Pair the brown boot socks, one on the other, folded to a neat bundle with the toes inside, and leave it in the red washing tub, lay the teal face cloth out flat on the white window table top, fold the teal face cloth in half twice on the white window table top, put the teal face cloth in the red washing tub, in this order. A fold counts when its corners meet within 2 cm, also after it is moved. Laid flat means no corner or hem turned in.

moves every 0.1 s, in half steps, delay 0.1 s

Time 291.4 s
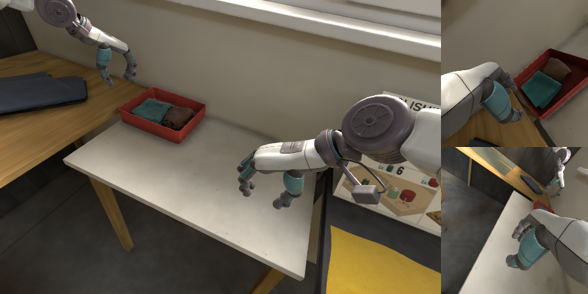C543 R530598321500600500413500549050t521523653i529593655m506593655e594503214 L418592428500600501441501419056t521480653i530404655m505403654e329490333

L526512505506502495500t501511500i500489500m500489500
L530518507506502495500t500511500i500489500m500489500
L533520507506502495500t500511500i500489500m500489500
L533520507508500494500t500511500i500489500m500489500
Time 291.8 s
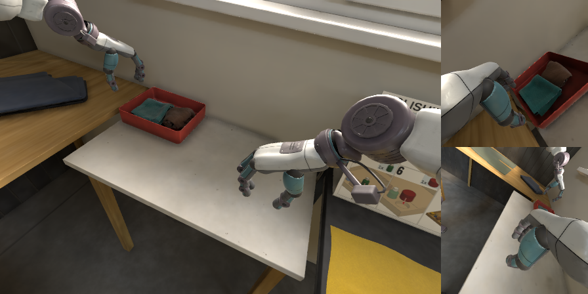C543 R530598321500600500413500549050t521523653i529593655m506593655e594503214 L424595430503600505440506420084t521494653i530390655m505389654e331494334

L536520507508502494500t500511500i500489500m500489500
L536518507508502494500t500510500i500491500m500490500
L533518507508502494500t500508500m500492500
L530518507508502494500i500497500
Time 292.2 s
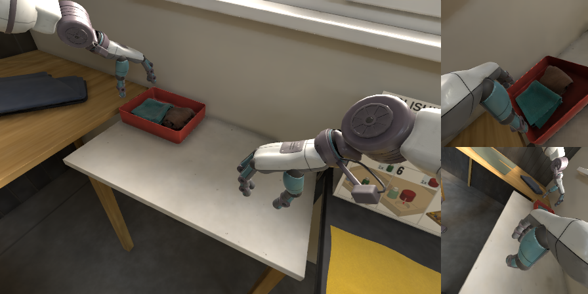C543 R530598321500600500413500548050t521523653i529593655m506593655e594503214 L432599431508599510440513421112t521508653i530375655m505376655e335498336

L528520506506500495500
L522520506504500495500i500499500
L515520503e512514503
L510518503503500498500t500501500e510512503
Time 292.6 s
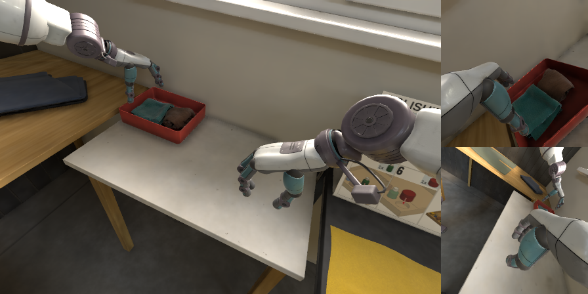C543 R530598321500600500413500548050t521523653i529593655m506593655e594503214 L437603433511598513440517422117t521510653i530374655m505373655e338503338

L506520501e506514501
L500524500
L500522500
L500522500
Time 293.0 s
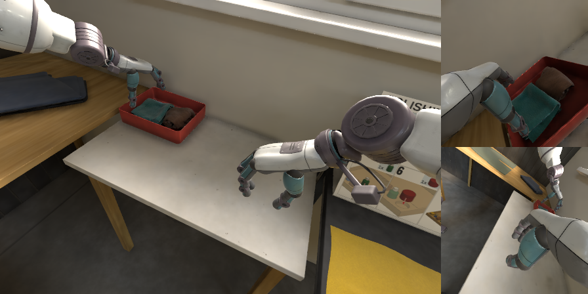C543 R530598321500600500413500548050t521523653i529593655m506593655e594503214 L438608433512598514440519422118t521511653i530373655m505373655e340506338

L500524500
L498524501
L500522500
L499524498
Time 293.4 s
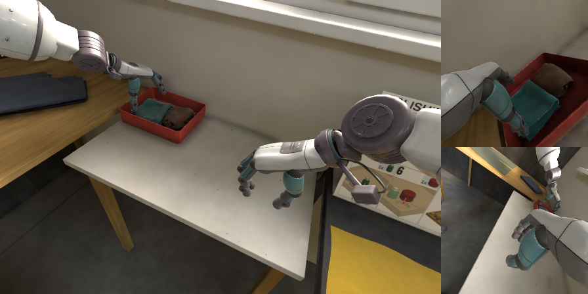C543 R530598321500600500413500549050t521523653i529593655m506593655e594503214 L438613433512598515440519422118t521511653i530373654m505373655e341509338

L500518500
L500512500
L500506500
hold
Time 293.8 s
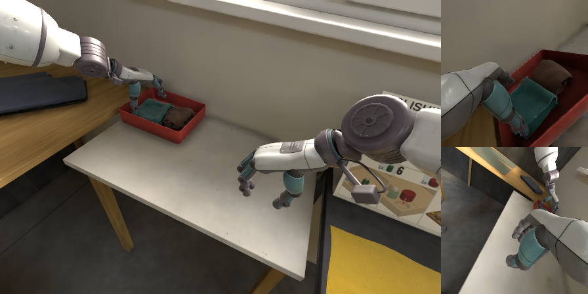C543 R530598321500600500413500548050t521523653i529593655m506593655e594503214 L438616433512598515440519422118t521511653i530373654m505373655e342512338

hold
hold
L503510500
L504518499503502500500
L503518498
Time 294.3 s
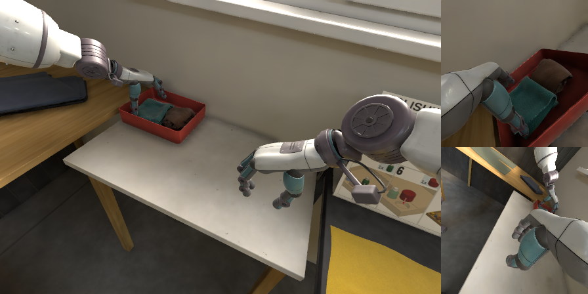C543 R530598321500600500413500549050t521523653i529593655m506593655e594503214 L439618433512598515440519423118t521511653i530373654m505373655e342513338

L500514500503500498500
L500508500
hold
hold
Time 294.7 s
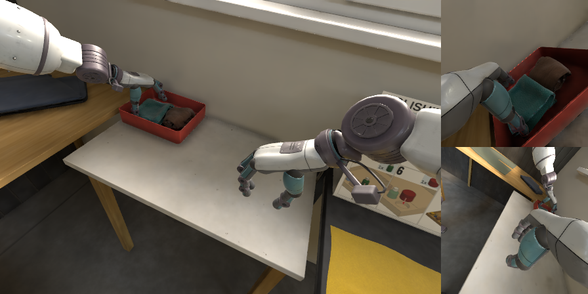C543 R530597321500600500413500548050t521523653i529593655m506593655e594503214 L439620433513598516440521423118t521511653i530373654m505373655e342516337

hold
hold
hold
Lt501499500
hold
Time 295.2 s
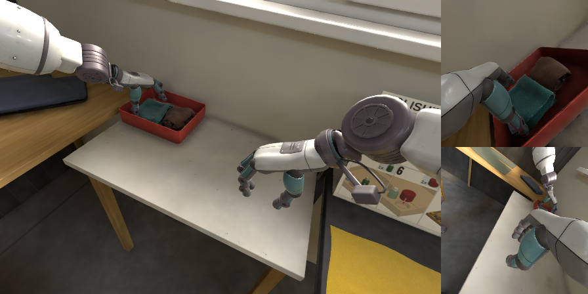C543 R530598321500600500413500548050t521523653i529593655m506593655e594503214 L439620433513598516440520423118t521511653i530373654m505373655e342516337

hold
hold
hold
L497502502
L492504506
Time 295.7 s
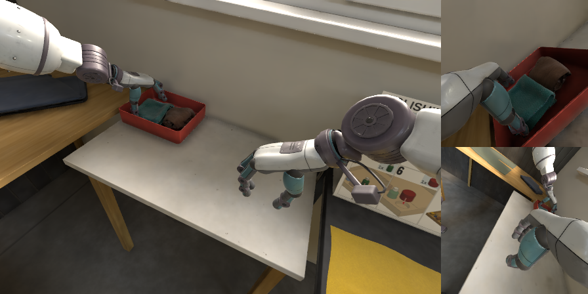C543 R530598321500600500413500548050t521523653i529593655m506593655e594503214 L439620433513598516439521423118t521511652i530373654m505373655e342516337

L488504507
L488502507t500499500
L486502508
L487504510
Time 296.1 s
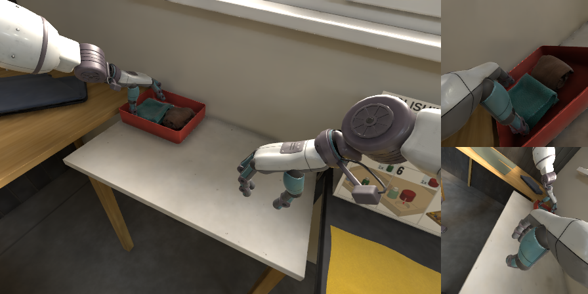C543 R530598321500600500413500549050t521523653i529593655m506593655e594503214 L437620434513598516440521423117t523510653i530373654m505373655e342516337

L487504510t499499499
L491502507t499497500
Lt499496501
Lt499497501
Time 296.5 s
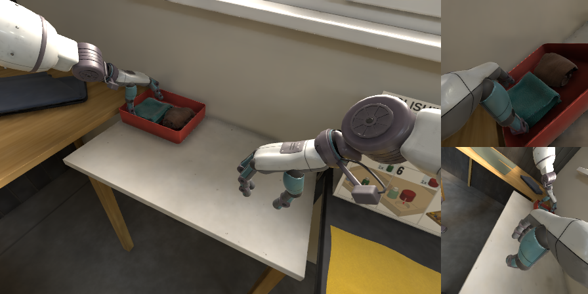C543 R530598321500600500413500548050t521523653i529593655m506593655e594503214 L434620435513598516440521423115t523508652i530373654m505373655e342514338

Lt499498500
hold
hold
Lt499500500
hold
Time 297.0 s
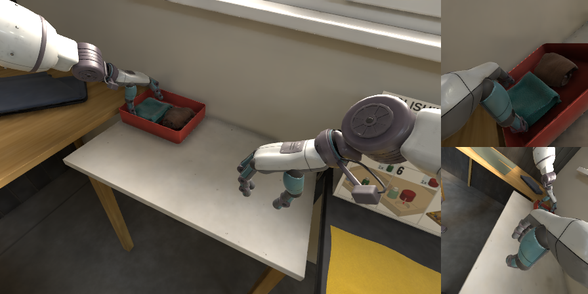C543 R530598321500600500413500548050t521523653i529593655m506593655e594503214 L434620435513598516440521423113t522506653i530373654m505373655e342514338

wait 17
L498500501
L500486500
L499470498
L500456500t499500500
L500450503t500504500
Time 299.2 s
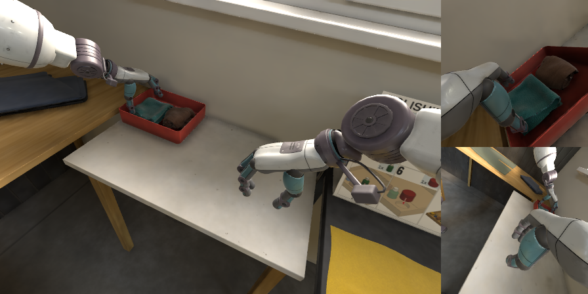C543 R530598321500600500413500548050t521523653i529593655m506593655e594503214 L434616435513598516440521423112t522506653i530373654m505373655e341513337

L502448503t500505500
L504452505e501458504
L504460505e504462505
L502470503e502472503
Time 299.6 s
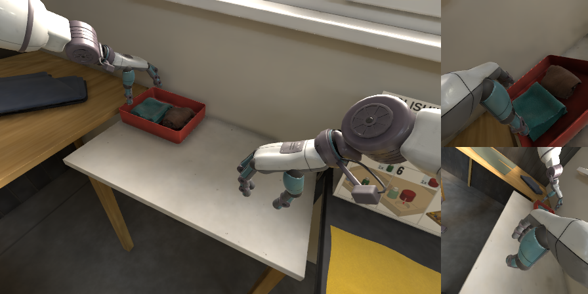C543 R530597321500600500413500548050t521523653i529593655m506593655e594503214 L435605436513598517440521423118t521511653i530373654m505373655e339505338

L500486500e497488500
Le500496500
hold
hold
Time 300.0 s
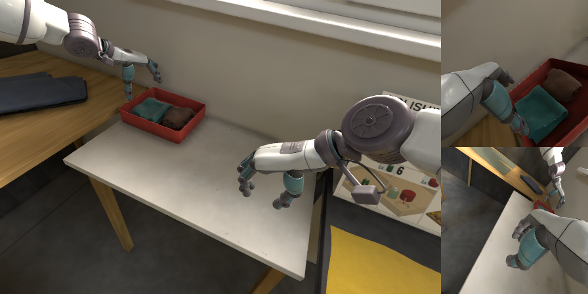C543 R530597321500600500413500548050t521523653i529593655m506593655e594503214 L435602436513598517440521423118t521511653i530373654m505373655e339502338

L494518495497496502500t500497501i500501500m501502500
L488532491497490502500t500496501m501501500
L486542488497488502500t500490502i500504501m500502500
L486546488498490501500t500499500i500502500m500502500
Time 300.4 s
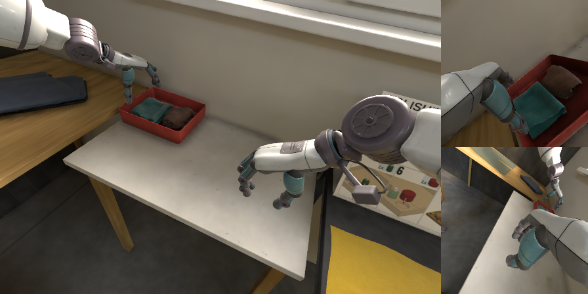C543 R530598321500600500413500549050t521523653i529593655m506593655e594502214 L433607435511598515443519420113t521508654i530374655m506374654e338504337

L489548493500494500500t500497501i500504501m500502500
L494550495t500504499i500499499
L499542498503500500500t500503499
L500534500504500499500
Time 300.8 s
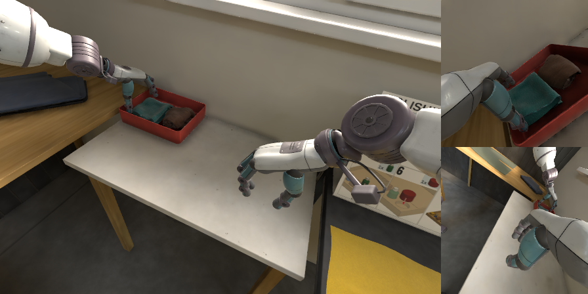C543 R530598321500600500413500549050t521523653i529593655m506593655e594502214 L431617434510598515446518418109t521506654i530377655m506376654e337513336

L500520503i500499500
L501508507502500499500
L505498514503500498500
L507500515
